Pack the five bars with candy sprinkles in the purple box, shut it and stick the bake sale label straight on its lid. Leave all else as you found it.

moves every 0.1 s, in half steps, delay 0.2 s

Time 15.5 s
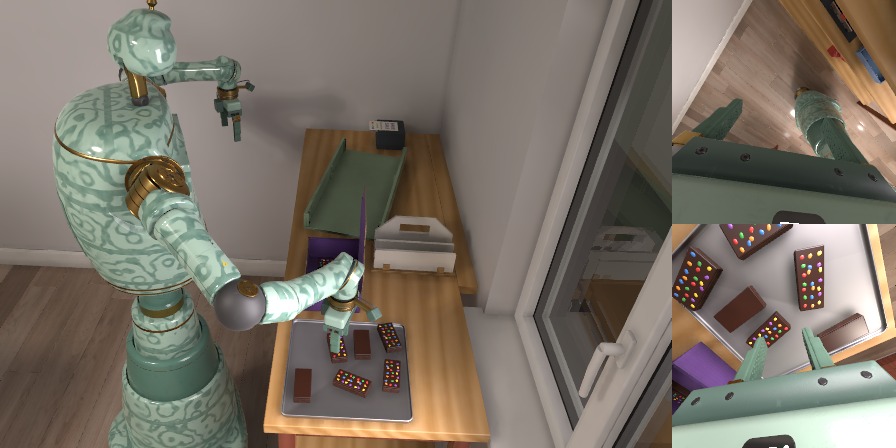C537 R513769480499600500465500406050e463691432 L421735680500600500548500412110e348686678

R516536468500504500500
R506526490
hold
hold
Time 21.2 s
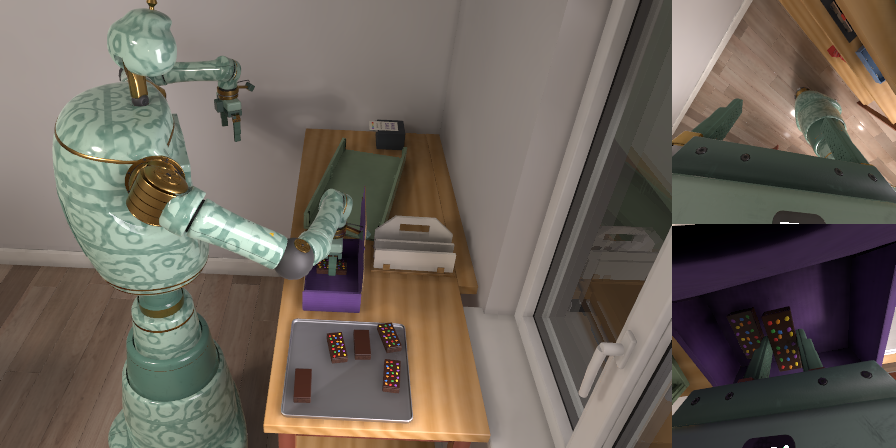C537 R507776557500600500499500400033e484709488 L421735680500600500548500412110e348686678

R499530498
R499514498
hold
R500500500
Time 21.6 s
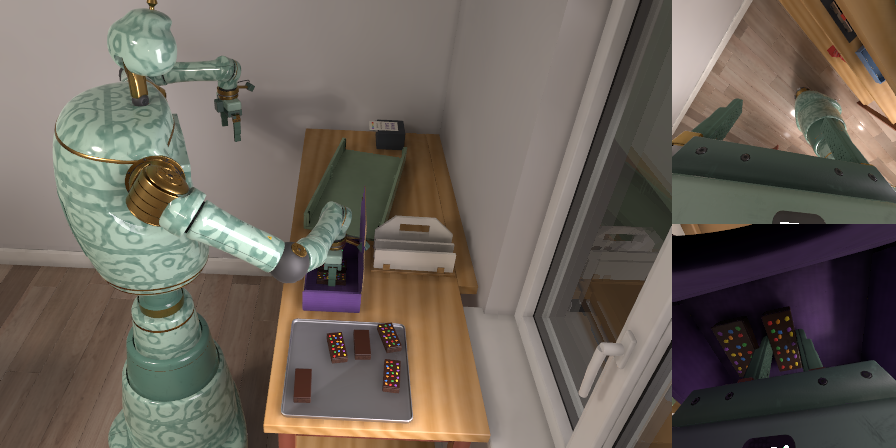C537 R507785557500600500499500400033e482714490 L421735680500600500548500412110e348686678

hold
R500500500500500500517
hold
hold
hold
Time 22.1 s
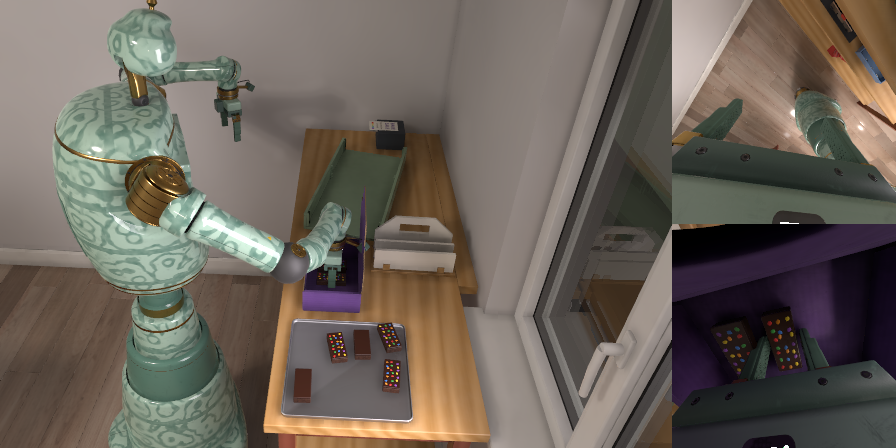C537 R508785557500600500499500400042e481714490 L421735680500600500548500412110e348686678

R500494500
R500474500
R499450498
R498422496500502500500
R497406488500506500500
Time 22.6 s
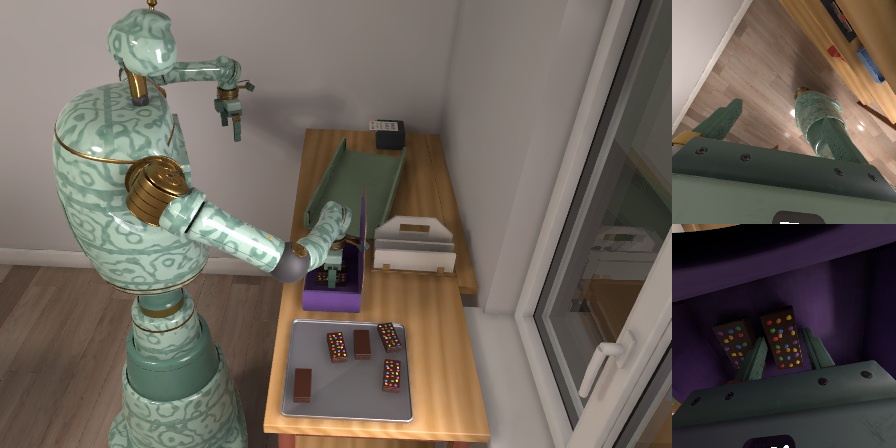C537 R508784557500600500499500400050e482713490 L421735680500600500548500412110e348686678

R492414460500522500500
R484436425500540500500
R479460401499554503500
R479474391499560503500
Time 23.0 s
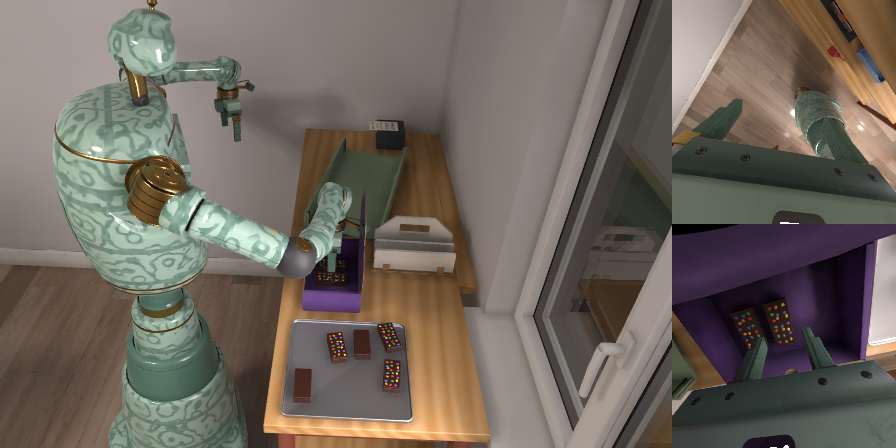C537 R507766553501600500492500400050e486705483 L421735680500600500548500412110e348686678

R480484388499564503500
R482490389498566501500
R490498387498566501500
R499508387499566503500
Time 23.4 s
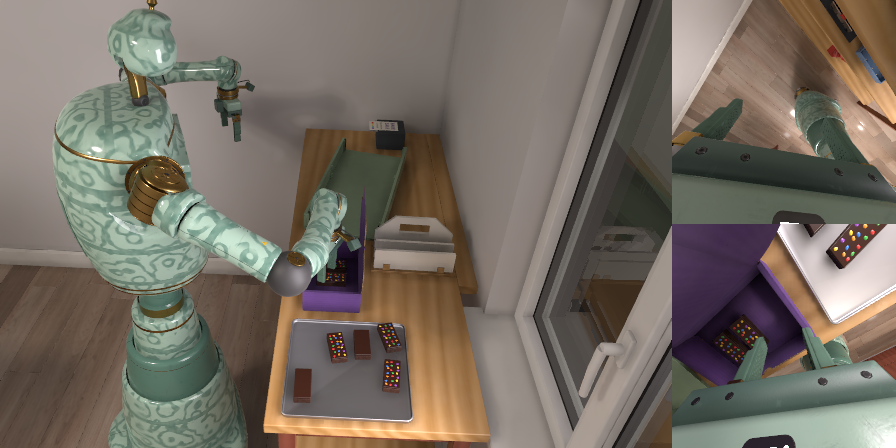C537 R503760532501600500452501412050e483698462 L421735680500600500548500412110e348686678

R514520396501566502500
R527532403500566500500
R540544412500562500500
R543552424500556500500
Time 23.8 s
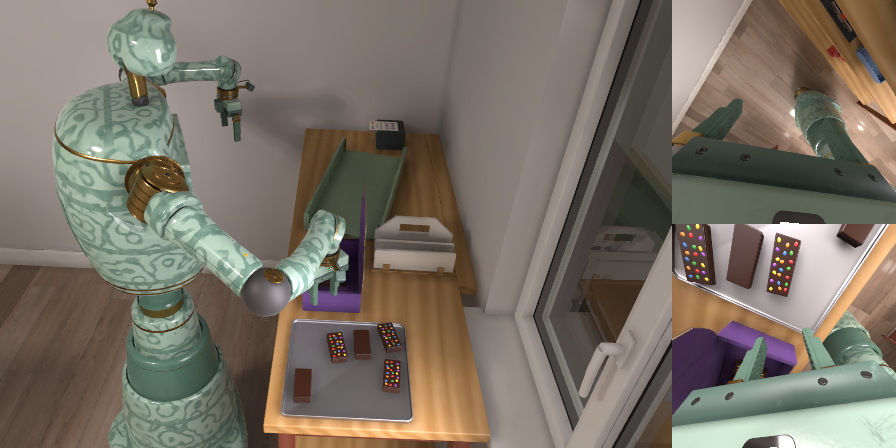C537 R503761509500600500417500444050e473693444 L421735680500600500548500412110e348686678

R530552448500538500500
R515548475499518498500
R504528494
R500510500
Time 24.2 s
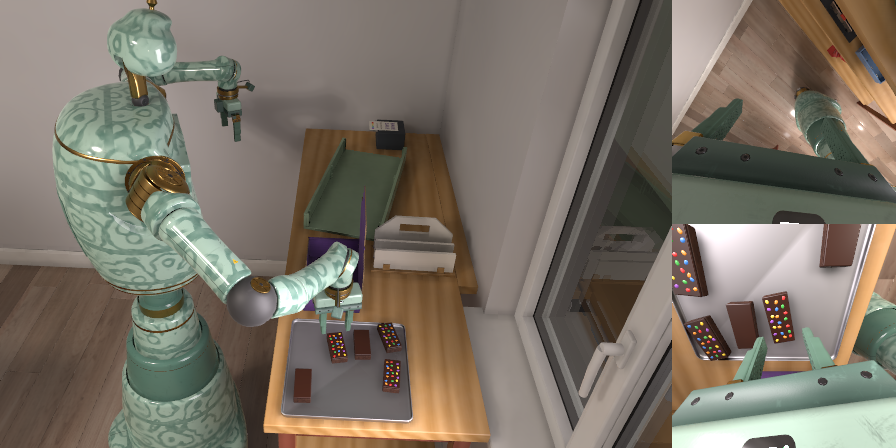C537 R510770494500600500402500478050e468694438 L421735680500600500548500412110e348686678

R500500500500500500500
hold
hold
R504514498
R505528496
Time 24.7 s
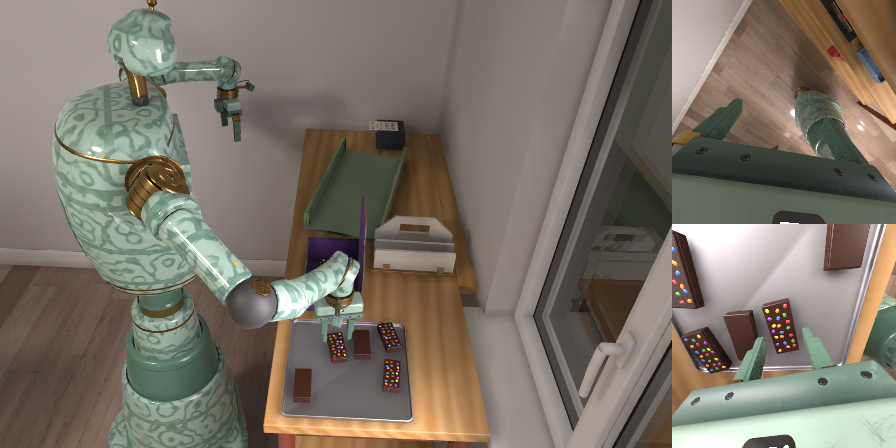C537 R511776492500600500402500482050e468696439 L421735680500600500548500412110e348686678

R503534496
R501530497
R500528500
R499524498
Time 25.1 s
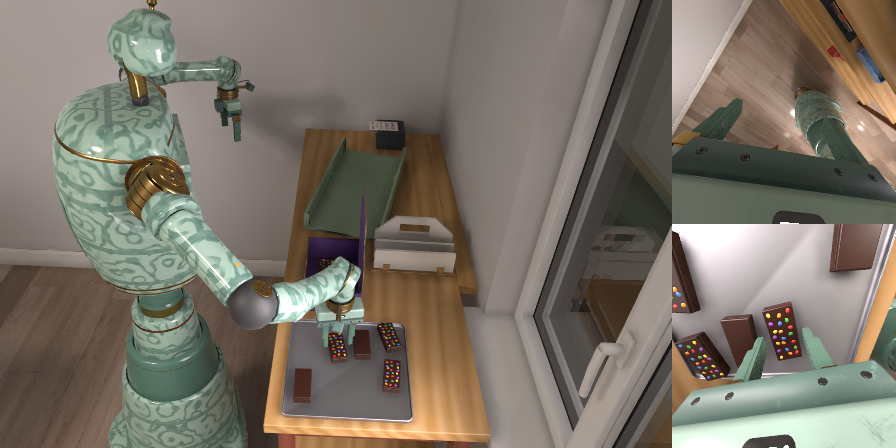C537 R512780492500600500402500482050e468698440 L421735680500600500548500412110e348686678

R500514500
R500504500
hold
hold
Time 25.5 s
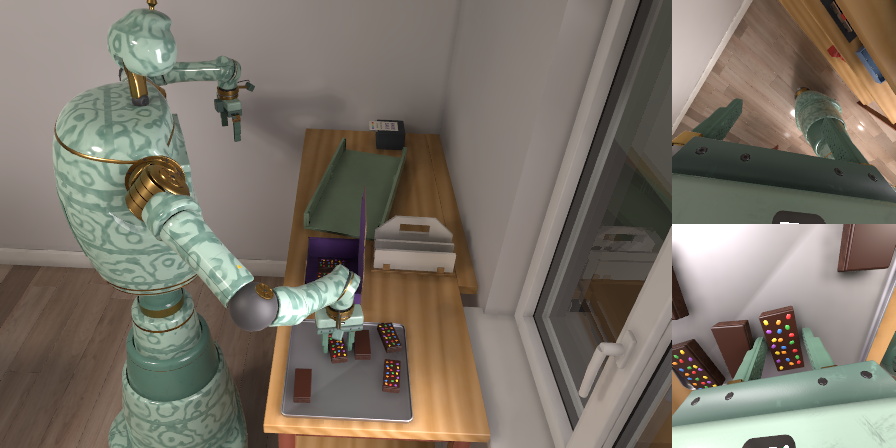C537 R512785492500600500402500482050e468700441 L421735680500600500548500412110e348686678

R500498500498500501497
R500498500498500501496
hold
R499500498500500500497
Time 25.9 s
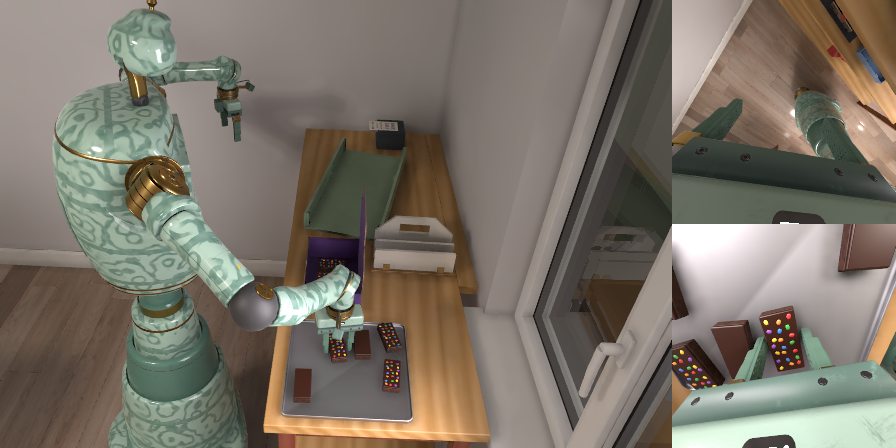C537 R512785492500600499402500482046e468700441 L421735680500600500548500412110e348686678

hold
R500500500502500499497
hold
R500498500500500500497
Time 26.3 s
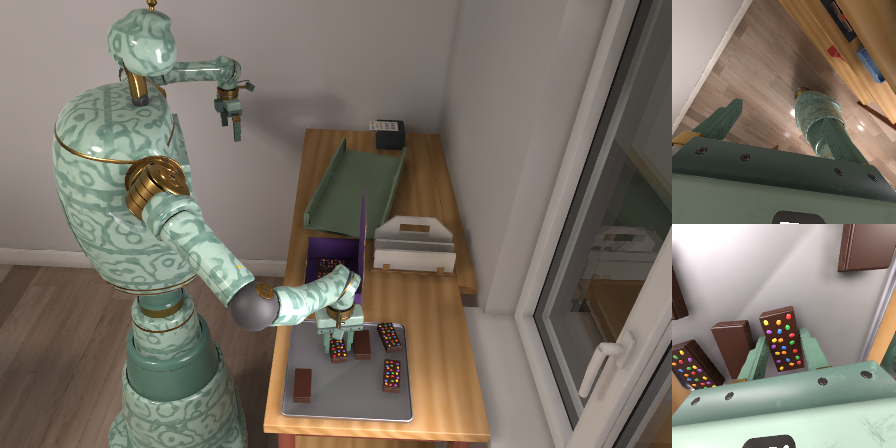C537 R512785492500600499402500482040e469700442 L421735680500600500548500412110e348686678

hold
hold
R498486501500500500497
R498462501
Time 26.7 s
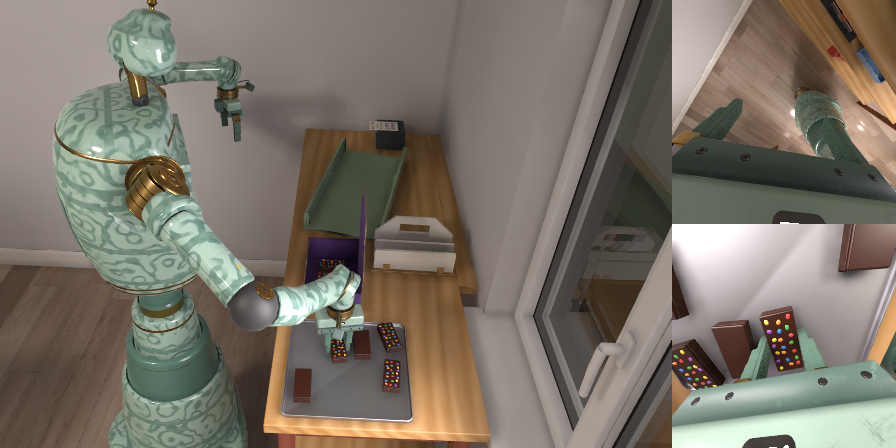C537 R512785492500600500402500482038e468700441 L421735680500600500548500412110e348686678

R493438508500492500500
R478420519500478500500
R464426540500460500497
R453450556500444500496
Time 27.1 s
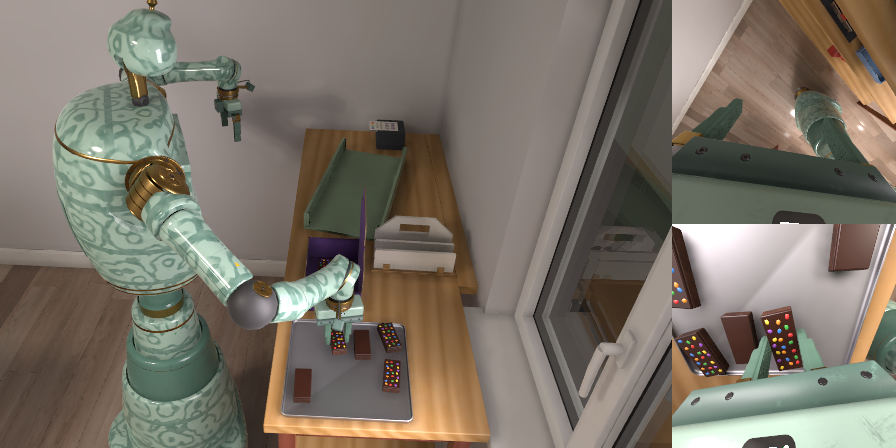C537 R511776493500600500402500478036e468697440 L421735680500600500548500412110e348686678

R457472572498434501500
R474482579499432503500
R490486585501432502500
R503488590501432502500
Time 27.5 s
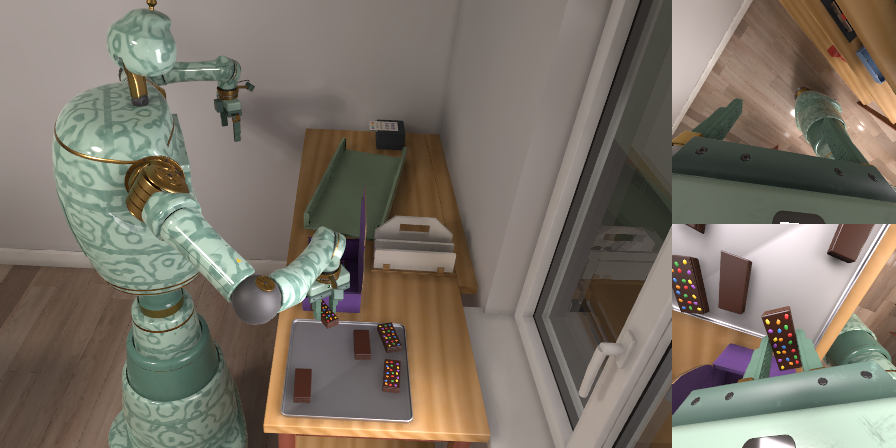C537 R503767503501600499416500446033e470695441 L421735680500600500548500412110e348686678

R510488591500434500500
R518488593500434500500
R520492592502434499500
R519498591503434501500
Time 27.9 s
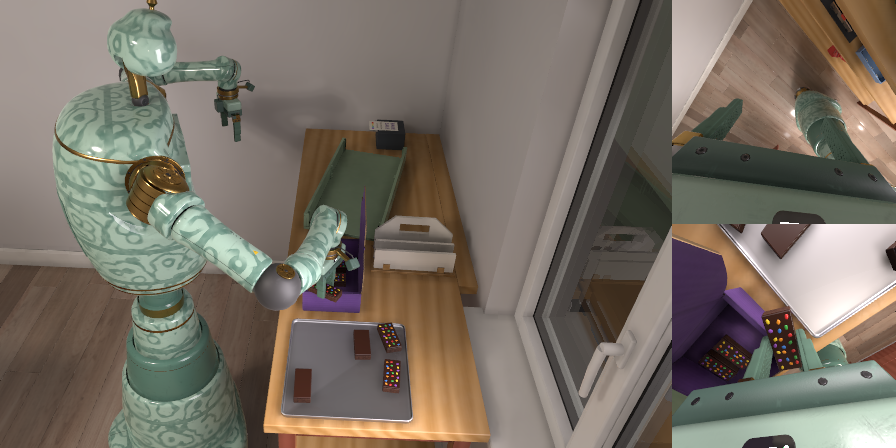C537 R504764524500600499457499410033e479699454 L421735680500600500548500412110e349686678

R514514571500448500500
R507534539500472500500
R503538512502490499500
R500522500
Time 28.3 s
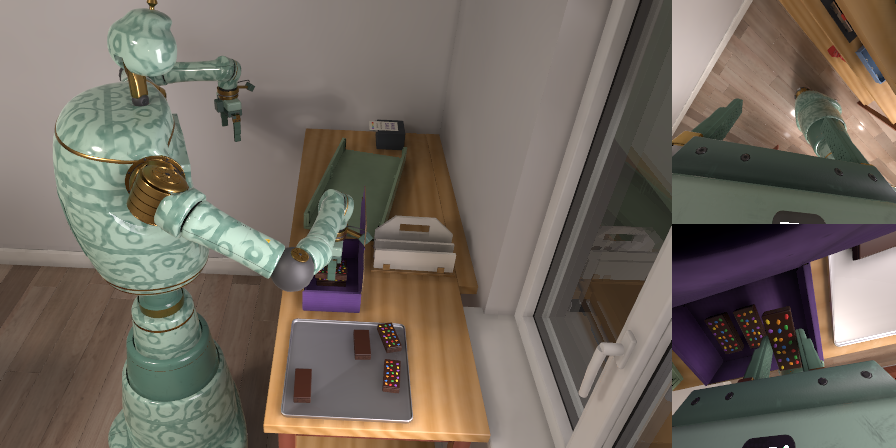C537 R507765541500600499497499400033e485702471 L421735680500600500548500412110e349686678

hold
hold
hold
R499524498
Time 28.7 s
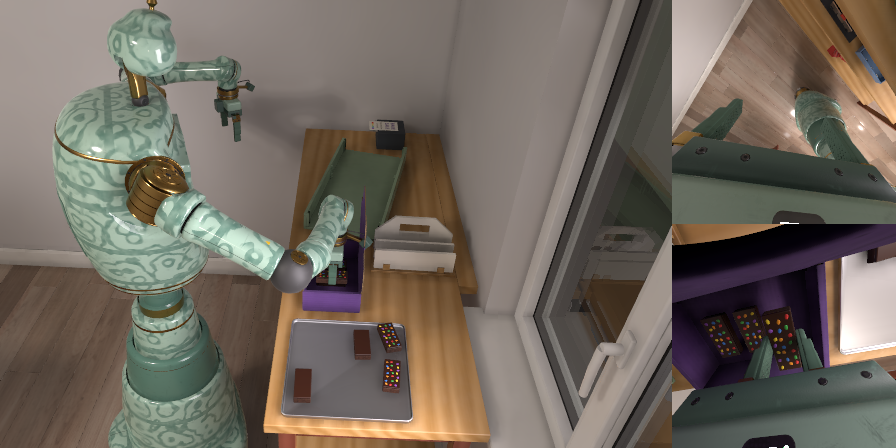C537 R507770542500600500499500400033e484705473 L421734680500600500548500412110e348686678

R499548498
R497562499499500498500
R500560500
R500548500
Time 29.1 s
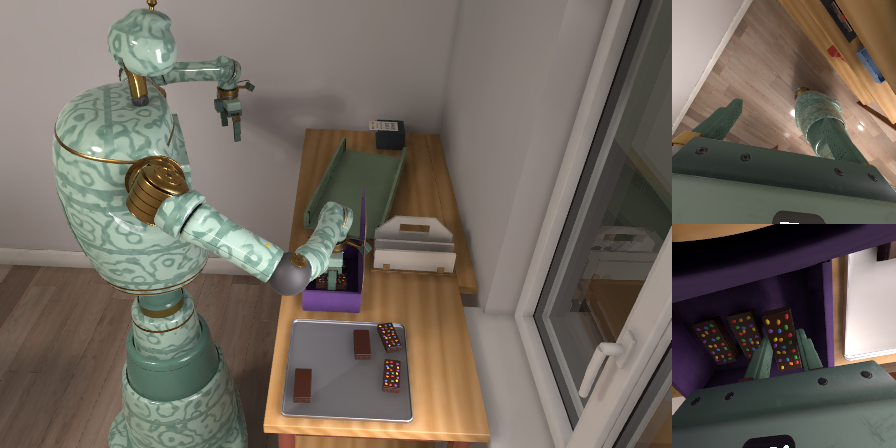C537 R507776542500600500499500400033e483707474 L421735680500600500548500412110e348686678

R499532498
R499516498
hold
hold
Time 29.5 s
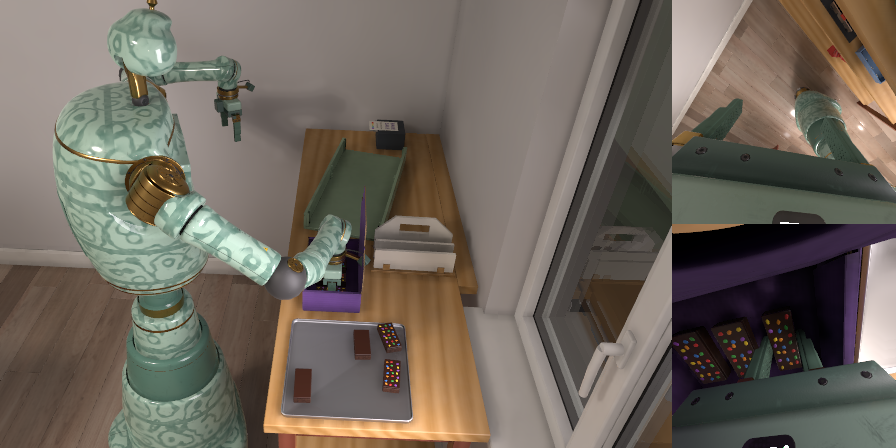C537 R507785541500600500499500400033e480712476 L421735680500600500548500412110e348686678

hold
R500500500500500500517
hold
hold
hold
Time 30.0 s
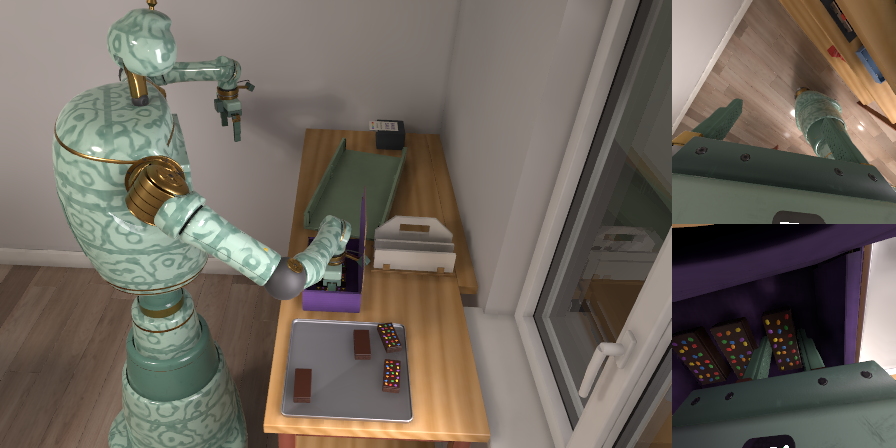C537 R507785541501600500499500400049e480713476 L421735680500600500548500412110e348686678

R498486501
R500466500
R499438498
R498416496500502500500
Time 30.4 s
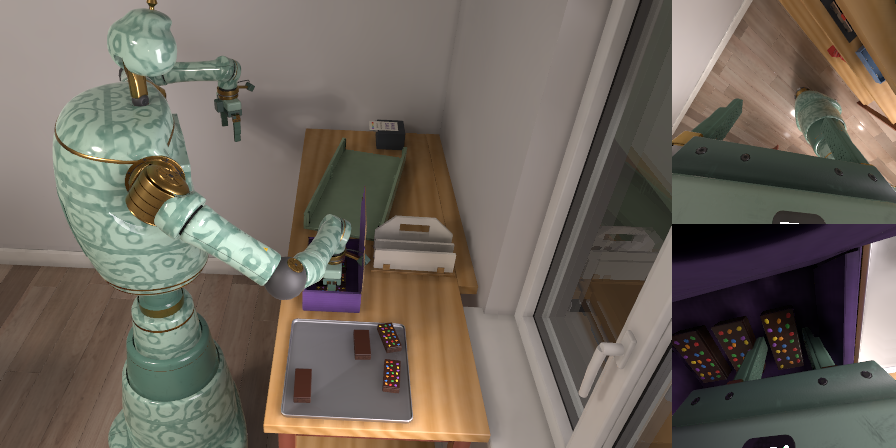C537 R507784542501600500499500400050e481712476 L421735680500600500548500412110e348686678

R496412478500510500500
R491430444501520502500
R488456415499530503500
R485480399498538501500
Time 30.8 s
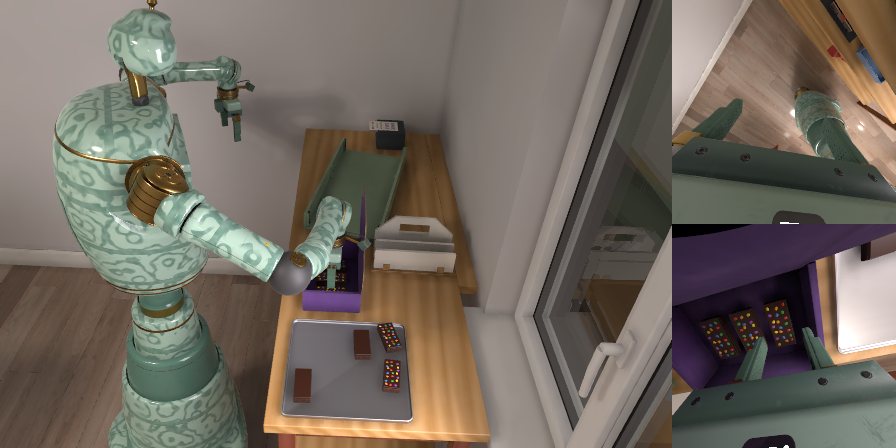C537 R507768539501600500494500400050e483705471 L421735680500600500548500412110e348686678

R487494393500540500500
R488498391500542500500
R499500392498546501500
R516500395499550503500
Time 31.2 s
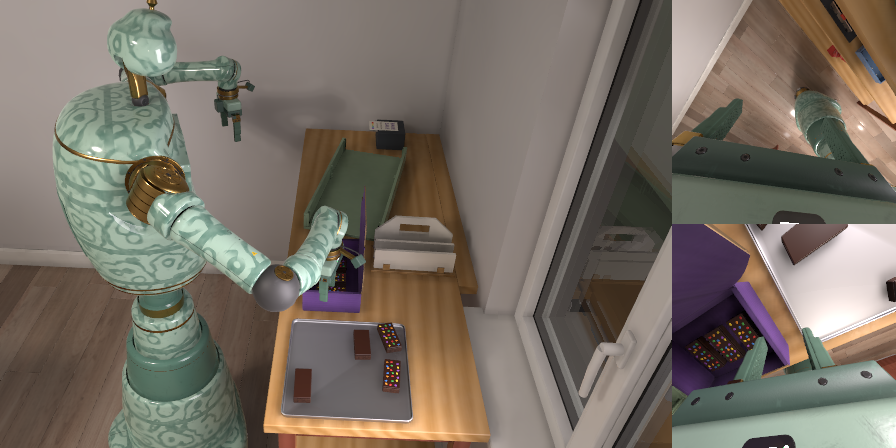C537 R504764518501600500468501405050e478698453 L421735680500600500548500412110e348686678

R541500409501554502500
R571498431500554500500
R592498456500552500500
R603498479500546500500
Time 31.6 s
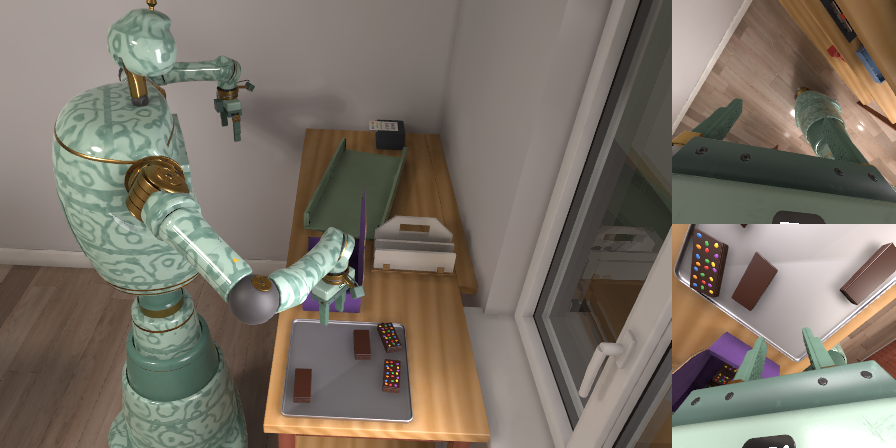C537 R509764497500600500436500423050e469693439 L421734680500600500548500412110e348686678

R609500496499544498500
R610504507499542498500
R595514523499542498500
R574526544499542498500
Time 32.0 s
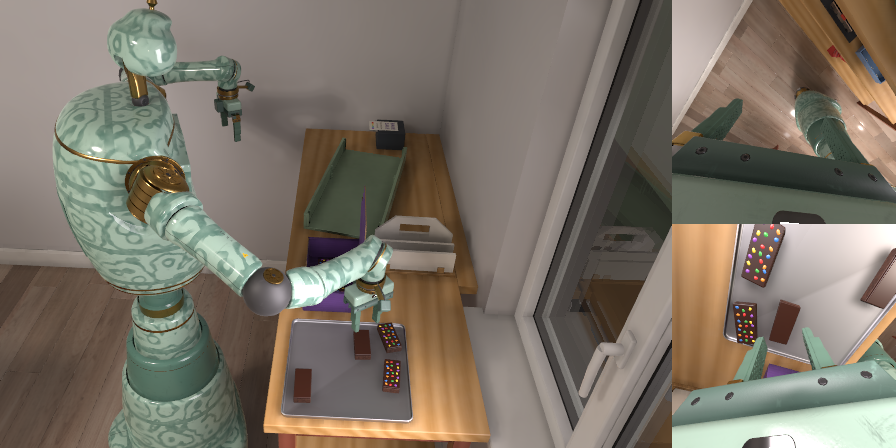C537 R531764493500600500414500449050e475694446 L421735680500600500548500412110e348686678

R548538550499534498500
R522544536499518498500
R506536517499506498500
R500518504
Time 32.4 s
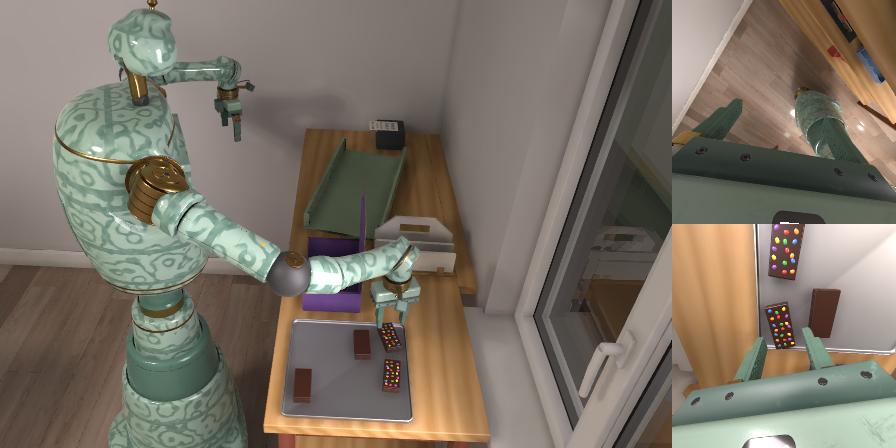C537 R545770500499600500403499474050e483698463 L421735680500600500548500412110e348686678

R501504502
hold
hold
R500516500
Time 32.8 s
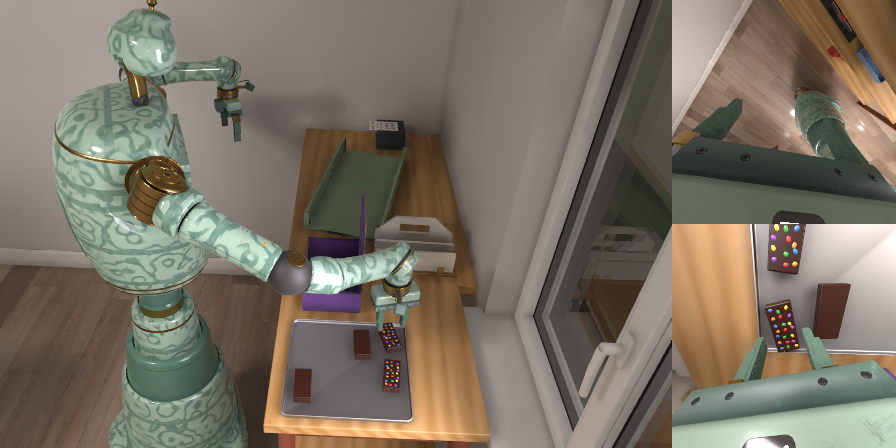C537 R545774502500600500403500475050e484700467 L421735680500600500548500412110e348686678

R500530500
R500536500
R501532502
R500528500
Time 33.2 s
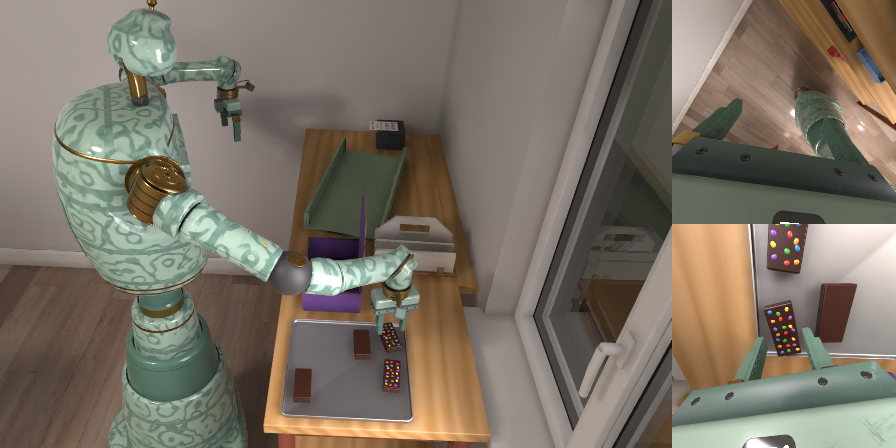C537 R545778502500600500403500475050e484702468 L421735680500600500548500412110e348686678

R500524500
R499514498
R500504500
hold
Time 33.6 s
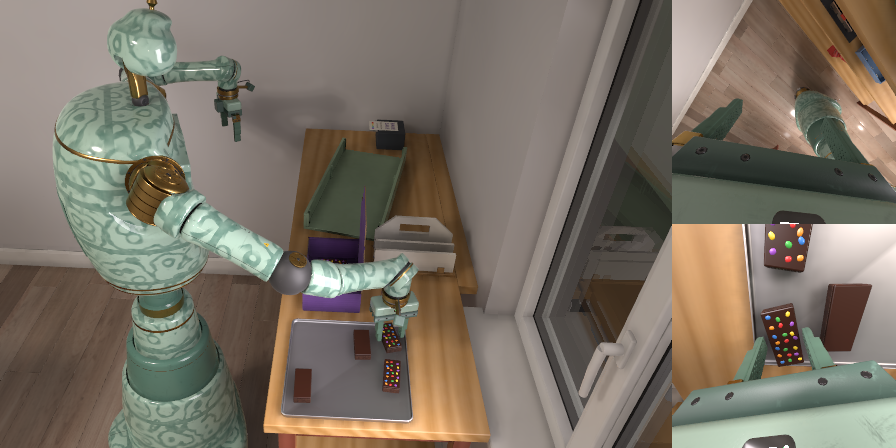C537 R545784502500600500403500475050e483705471 L421735680500600500548500412110e348686678

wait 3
R499500498500500500497
hold
R500500500500500500497
hold
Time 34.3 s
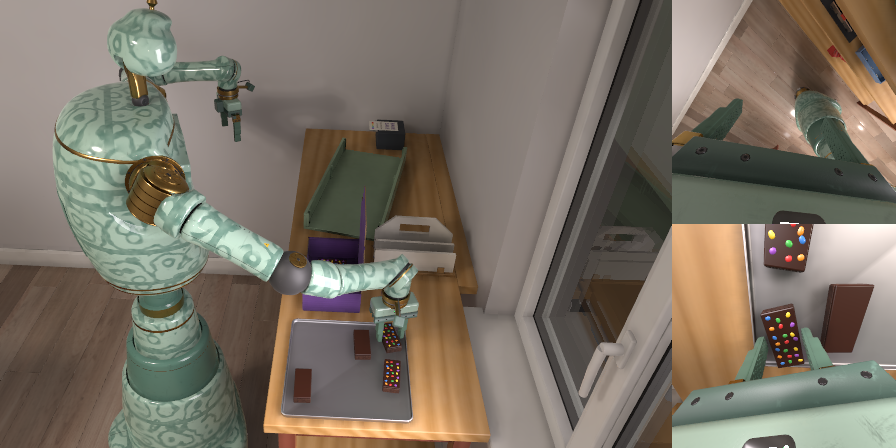C537 R545784502500600500403500475047e483705472 L421735680500600500548500412110e348686678

R498498501500500500497
hold
R499500498500500500497
hold
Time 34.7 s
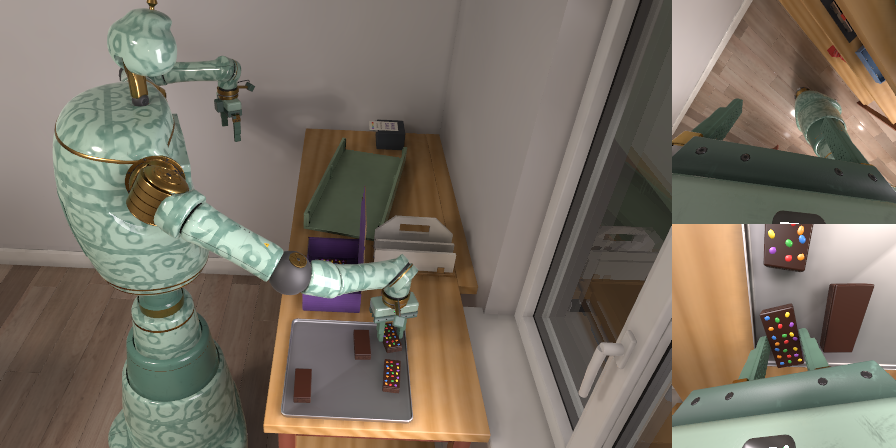C537 R545784502500600500403500475042e483705472 L421735680500600500548500412110e348686678

R500500500
R500500500500500500497
hold
hold
R500488500
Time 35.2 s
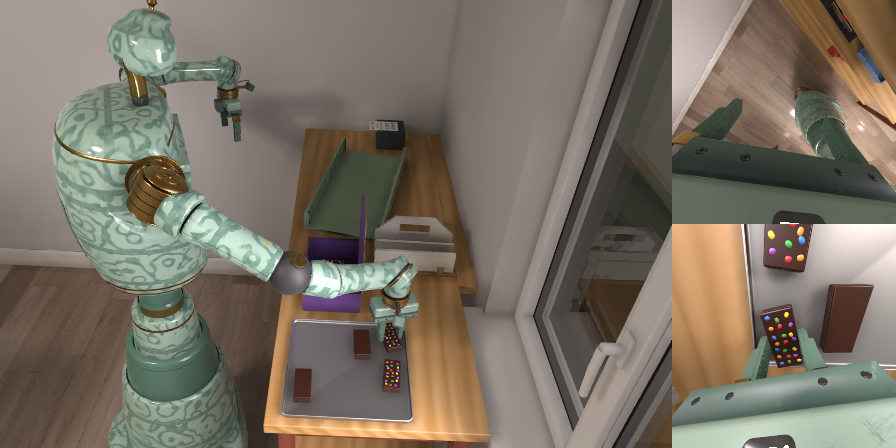C537 R545784502500600500403500475038e483705472 L421735680500600500548500412110e348686678

R500466500502500499497
R492440497502498499496
R479420492500492500500
R456418483498484501500
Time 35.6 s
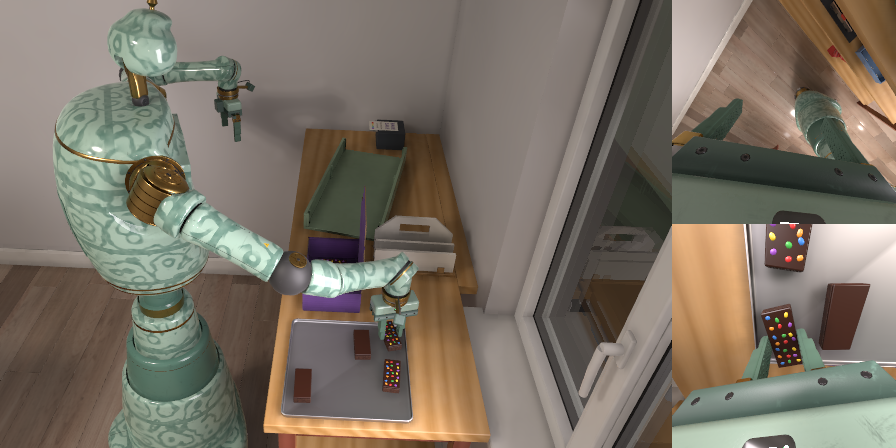C537 R545782502500600500403500475036e483704470 L421735680500600500548500412110e348686678

R432434473500476500500
R412452465500468500500
R402460463499464503500
R400464468499462503500
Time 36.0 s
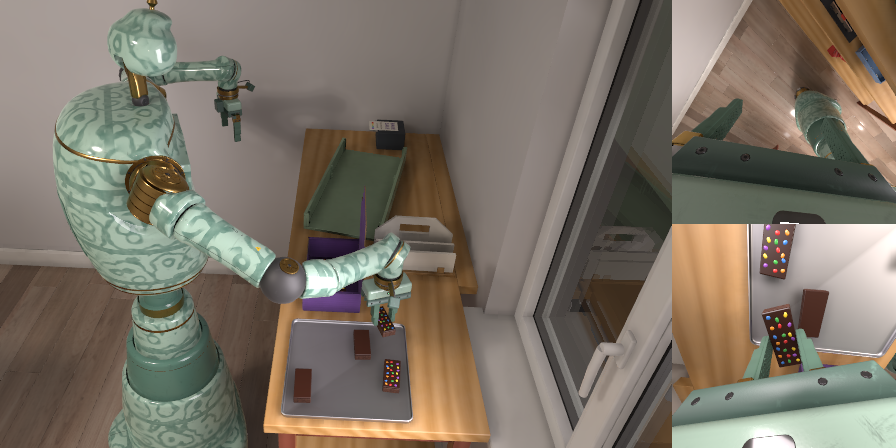C537 R537766499501600500406501465034e480697455 L421735680500600500548500412110e348686678

R398464482499456503500
R406470512499450503500
R424482550499446503500
R449494582499448503500
